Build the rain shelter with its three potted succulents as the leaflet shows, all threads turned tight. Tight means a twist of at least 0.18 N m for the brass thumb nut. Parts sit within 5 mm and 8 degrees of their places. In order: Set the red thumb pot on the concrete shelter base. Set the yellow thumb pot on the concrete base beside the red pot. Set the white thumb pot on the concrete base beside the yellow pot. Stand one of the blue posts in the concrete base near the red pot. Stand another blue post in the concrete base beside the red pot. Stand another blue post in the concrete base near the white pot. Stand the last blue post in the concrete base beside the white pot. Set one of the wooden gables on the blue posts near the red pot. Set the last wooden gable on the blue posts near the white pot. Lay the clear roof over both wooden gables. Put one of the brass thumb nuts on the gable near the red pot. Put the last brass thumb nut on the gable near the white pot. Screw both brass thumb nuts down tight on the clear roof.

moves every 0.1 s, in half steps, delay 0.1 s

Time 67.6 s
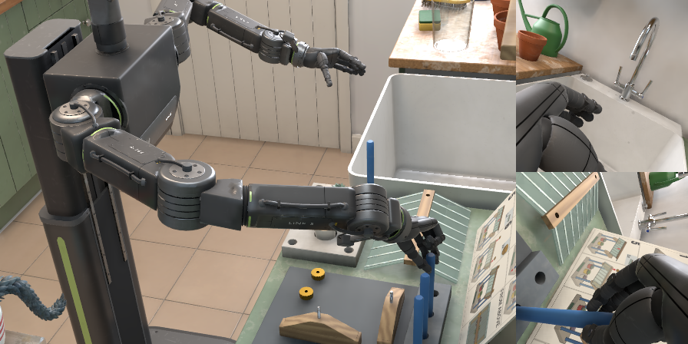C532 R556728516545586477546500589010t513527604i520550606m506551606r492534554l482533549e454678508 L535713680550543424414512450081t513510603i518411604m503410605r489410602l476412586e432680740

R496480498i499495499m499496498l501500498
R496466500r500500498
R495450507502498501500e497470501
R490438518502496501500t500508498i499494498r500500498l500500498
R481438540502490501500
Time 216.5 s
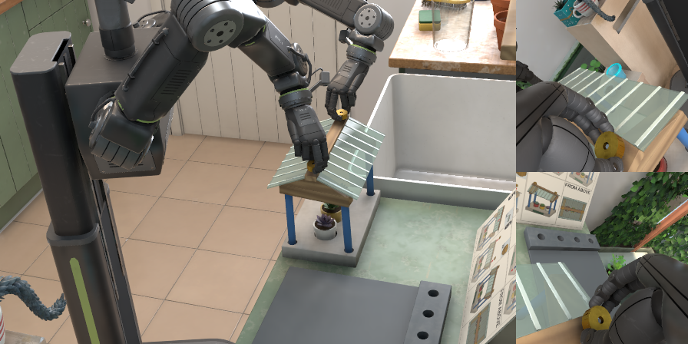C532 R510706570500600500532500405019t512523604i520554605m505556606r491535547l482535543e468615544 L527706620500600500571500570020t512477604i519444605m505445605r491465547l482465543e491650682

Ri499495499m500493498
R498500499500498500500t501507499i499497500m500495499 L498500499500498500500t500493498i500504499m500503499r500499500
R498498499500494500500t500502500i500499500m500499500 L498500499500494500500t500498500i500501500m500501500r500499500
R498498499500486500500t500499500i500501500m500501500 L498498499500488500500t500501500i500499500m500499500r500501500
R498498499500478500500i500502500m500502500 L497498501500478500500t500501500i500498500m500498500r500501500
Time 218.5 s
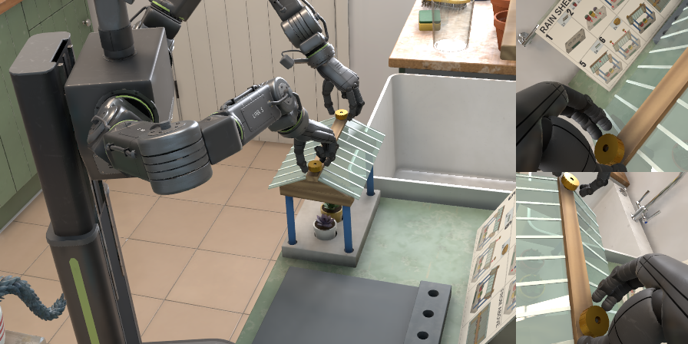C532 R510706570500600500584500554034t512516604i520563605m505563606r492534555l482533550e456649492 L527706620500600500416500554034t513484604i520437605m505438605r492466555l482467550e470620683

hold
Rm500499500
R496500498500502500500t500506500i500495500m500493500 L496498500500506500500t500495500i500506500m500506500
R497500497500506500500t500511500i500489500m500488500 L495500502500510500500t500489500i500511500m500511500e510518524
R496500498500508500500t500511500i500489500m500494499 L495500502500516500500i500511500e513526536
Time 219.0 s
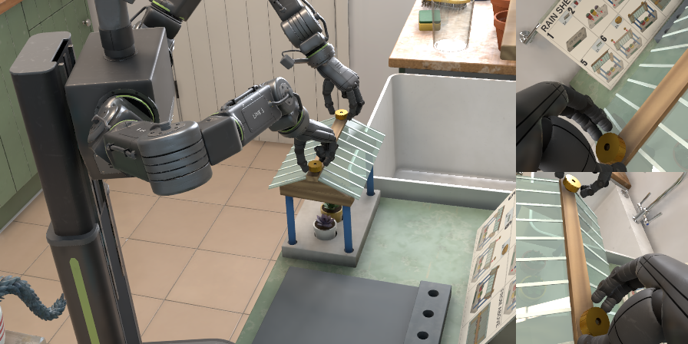C532 R510706570500600500584500554028t512519604i520560605m505559606r492534556l482533550e455650491 L527706620500600500416500555028t513481604i520440605m505441605r492466555l482467550e470620683

R496500498500510500500t500501500i500495500m500499499 L496500500500518500500t500497499i500501499m500501499
R493500491500514500500t500502499i499500500m500496499 L493500491500528500500t501493498i500501499m500501498r500500498l501500498e525546543
R492500484500520500500t501507498i499498499m500493498r500500498l500500499e493512491 L490500478498542499500t501488496i499503498m500503497e535570551
R492500482498532499500t501511497i499497499m500493498l501500498e500512496 L491500479500566500500t500489497r500500497e548614577
R494500489500544500500r500500497 L493500486500590500500t500488497i499507498m500506498l501500498
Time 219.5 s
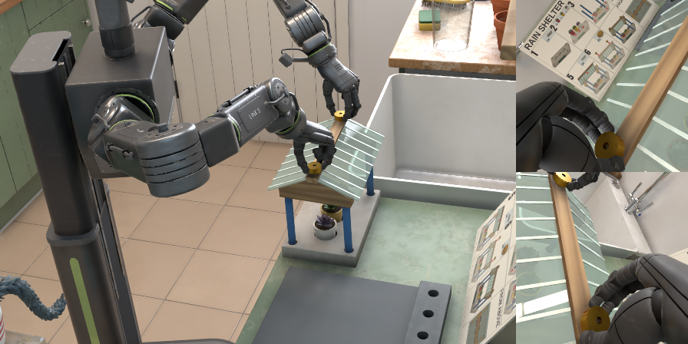C532 R509706568500600500589500546020t512522604i520554605m505555606r492534555l482533549e454650491 L526706618500600500428500570020t514477604i520444605m505444604r492466554l482467548e473627690

R497500497500552500500t502511497i500496499m500493498l501500498 L497500497499608502500r500500498
R498500499500556500500r500500498l500500498 L497500501497616501500i500506499r500500498l500500498
R498500499500558500500t502510498r500500498l500500498e535466536 L497500501496620500500r500500498l500500498e548612499
R496500498498558499500t502509498i499497499r500500498l500500498 L496500498496620500500
R496500498498558499500e539456547 L496500498497622501500m500504499r500500498l500499498e550560443
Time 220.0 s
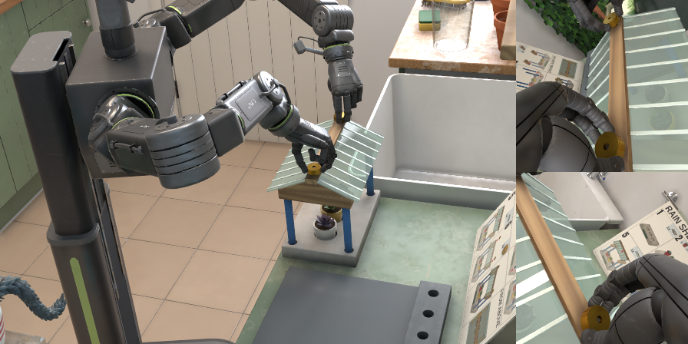C532 R509706567500600500599500512019t512523604i520554605m506556606r492533551l482533546e458649493 L526706617500600501492499600020t513477604i520444605m505445604r492467551l482467545e483652700

R496500498498556499500t502510498i499496499m499492497r500500498l500501498e535452551 L497500497497620501500
R496500498500552500500t502512497i499495499m499491497r500500498e528446553 L495500496499608502500e543520418
R496500498500544500500t501510497m499492497e520446552 L495502496499590502500t499489497r500499499l500499499e528480417
R496500498500530500500t501510498i499496499r500501498l500501499 L495502496500560500500e516464435
Rt501511497i499495498m499492497
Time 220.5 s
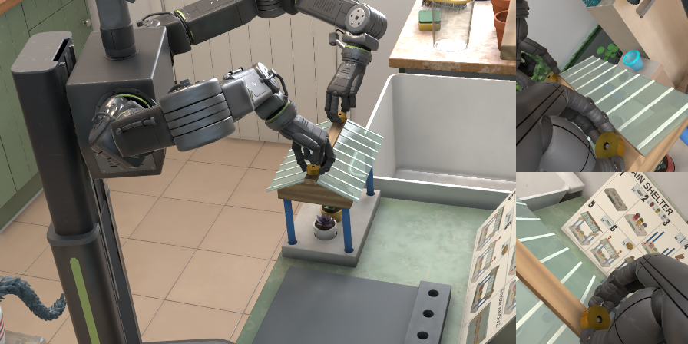C532 R509706567500600500597500476019t513523604i520554605m506555606r492533549l482534544e464639503 L526706617499600500561501579019t514477604i520444605m505445605r492466548l482465543e491660688

Rt502510498i499496499l500501499 L497500497
Rt502511497r499501499 Lt499488497r500499499
Rt502513497i499495499
Rm500491497r500501499
R499500502500498500500t501507499i500497499m500496499 L497500501503498499500t499494498i500503499m500502499
R501500507500496500500t500499500i500500499m500499500r500499500 L501500507502492501500t500499500i500500501m500500501r500501500
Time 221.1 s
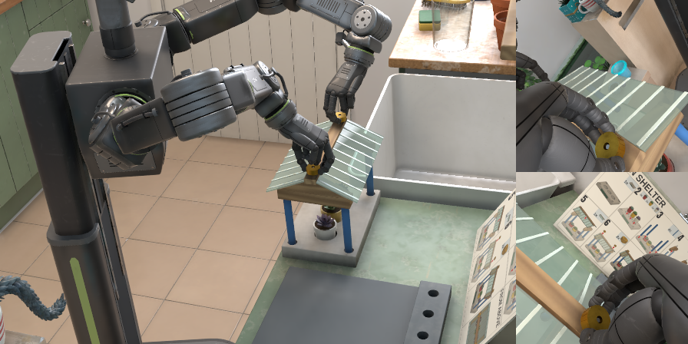C532 R509706567500600500596500472019t513523604i520554605m505555606r491535547l482535543e465636505 L526706617500600499568501573020t514477604i520445605m505446605r492465547l482465543e492656684

R503500514500492500500t500499500i500501500m500501500 L503500514502484501500t500501500i500499500m500499500
R504498517500486500500t500498500i500502500m500502500 L505498519500476500500t500501500i500498500m500498500
R504498517500474500500t500498500i500503501m500502500 L504498517501452498500t500502500i500498500m500497500e480486542
R502498512500458500500t500497500i500503500m500503500 L503498514501420498500t500502500i500497500m500497500e467480562
R500498506500444500500t500495500i500506500m500506500r500500503l500499503 L500498506500390500500t500504500i500495500m500495500r500500503l500500502e456474575
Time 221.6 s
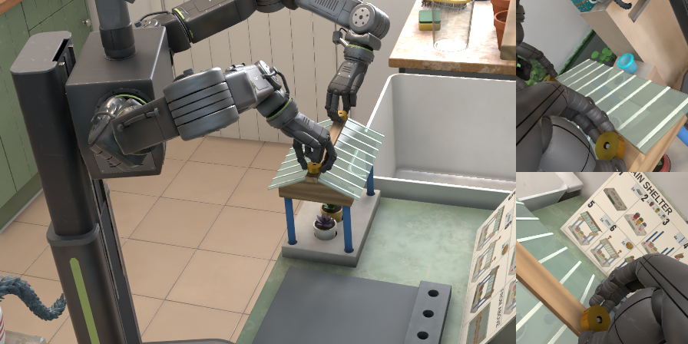C532 R510706569500600500598500479024t513520605i520556605m506558606r492534547l482535543e465636506 L527706619500600500559500581024t514479604i520442605m505443605r492466548l482465543e490655688

R497498503501436498500t500496500r500499503e469546446 L497498503498374499500l500501503
R497498501501432498500t500498500i500504500m500503499r500500506l501498503 L496496500498368499500t499503500r500500506l500502505
R498498499501432498500r500500504l501499503 L496496500498366499500m501498500e444414524
R499498497500432500500r500500502l500499503 L496496498496366498500l500500502e445392486
R499498497502434501500r500500502l500500503 L495496496496370498500r500500502l501500502
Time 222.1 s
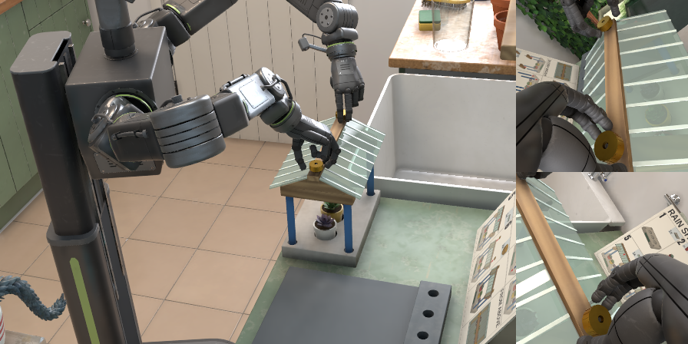C532 R510706570500600499598500520034t513516605i520562605m506563605r492534553l482533547e460644497 L527706621500600502481498598033t513484604i520438605m505438605r492466553l482467548e480645699

R498498499502438501500 L495496496496380498500e435336371
R498498499503444499500 L496494500496392498500l500500501e442362363
R498498499501454498500r500500501 L498494504499412497500l500500501e462414395
L500496506499444497500
hold
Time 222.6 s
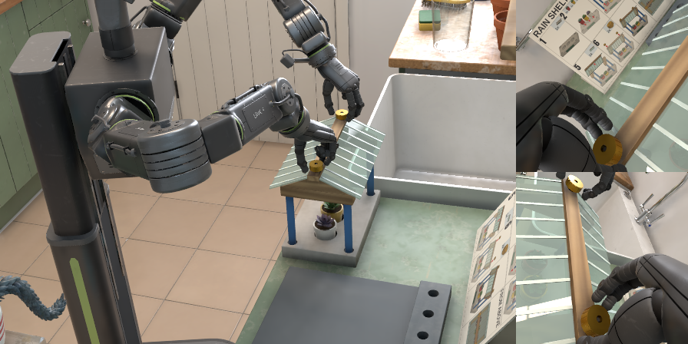C532 R510706570500600500581500558034t513516605i520563605m506563605r492533555l482533550e455649491 L527706620499600500416499554034t513484604i520438605m506437605r492466555l482467550e470619681

L500500506501490498500
hold
hold
hold
hold
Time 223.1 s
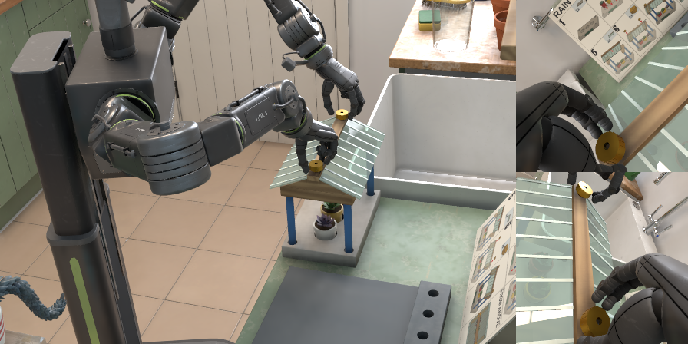C532 R510706570500600500578500563034t513516605i520563605m506563605r492533555l482533550e455650491 L527706620500600500410500544034t513484604i520438605m506437605r492466555l482467550e468617678

hold
R499500502500504500500t500505500i500495500m500496500 L499500502500504500500t500496500i500505500m500504500e506508511
R500500500500510500500t500510500i500490500m500490500 L497500503500510500500t500491500i500511500m500510500e510514522
R498500499500516500500t500511500i500489500m500488500 L497498503500514500500t500489500i500511500m500511500e513520531
R496498498500520500500t500504499i500498499m500499499 L496498500500518500500t500496499i499502499m500501499e513526536
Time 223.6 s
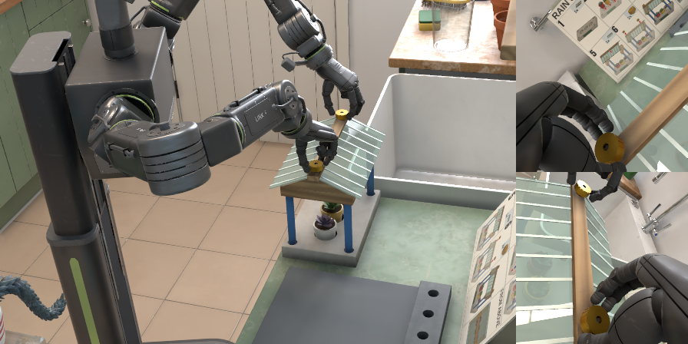C532 R510706570500600500579500561025t513520605i520558605m506559605r492533555l482533550e455650491 L527706620500600500411500545026t513480604i520442606m506441605r492466555l482467550e469618679

R494498489500528500500t501508497i499499498m499499498r500501498l500500499e498512495 L494500489500526500500t501492498i499502498m499501498r500500498l500500498e519534538
R491500481500542500500t501514495i499497498m499497497r500500497l501500498e497520492 L490500478498540499500t501487496i499504498m499504498e529554549
R491500481500572500500t501512497 L490500476500568500500i499506498r500500497e549606590
R492498488500604500500t501506499m500495499r500500498l501500498 L493500486500594500500t500489497i499507498m500506498l501500498e557648608
R494498498498626499500t502506499m500494499r500500498l500500498e566428575 L496500498500614500500m500506498r500500498e559668596
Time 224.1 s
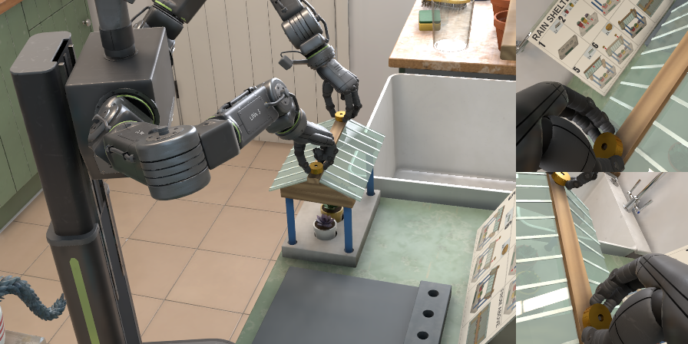C532 R509706567500600500591500541019t512525604i520556605m505558604r492534553l482533548e455651490 L526706617500600501423499564020t513476604i520445605m505444605r492466553l482467548e473626688

R498498504498636499500t502508498i499495499m500493498r500500498e573388615 L500500506497626501500r500500498l501500498
R497500501498640499500t502510497i499494499m500493498r500500498l500500498e562356656 L498500504497630501500t500488497i499505499r499500498l500500498
R497500497496642498500t502510497r500500498e541344686 L497500501496632500500
R496500494496642498500r500500498l500501498e519354708 L496500498496632500500t498488497r500500498l500500498e551576450
R499498493496640498500r500501498e504384708 L494500498497630501500
